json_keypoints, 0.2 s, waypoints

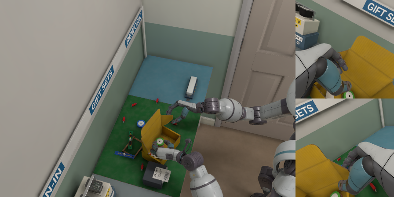R 756 28 171, 45 69 -56, 83 -55 -1, 37, tips 21 30 153, 30 87 155, 6 87 154. L 745 213 173, 53 -65 -55, -78 -63 -1, 34, tips 21 -31 153, 30 -85 154, 6 -85 155. Camera 378 974 1686, 30 -53 -79, -90 -43 -5
{"right": {"points": [701.4, -55.4, 238.4, 732.3, 43.2, 171.1, 779.6, 11.8, 170.8], "thumb": [21.2, 29.6, 153.0], "index": [30.0, 86.8, 154.5], "middle": [6.0, 86.7, 154.4]}, "left": {"points": [681.0, 290.4, 238.9, 723.5, 195.8, 172.7, 765.7, 230.2, 173.0], "thumb": [21.4, -30.6, 153.2], "index": [30.2, -85.4, 154.3], "middle": [6.1, -85.4, 154.7]}}

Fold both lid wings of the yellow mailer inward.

{"right": {"points": [706.1, -80.4, 238.4, 726.2, 21.7, 171.1, 780.4, -7.8, 170.7], "thumb": [21.2, 25.6, 153.0], "index": [30.0, 89.8, 154.5], "middle": [6.0, 89.7, 154.4]}, "left": {"points": [682.9, 314.6, 238.9, 714.9, 215.2, 172.7, 764.1, 248.6, 173.0], "thumb": [21.4, -26.6, 153.2], "index": [30.2, -88.4, 154.3], "middle": [6.1, -89.4, 154.7]}}
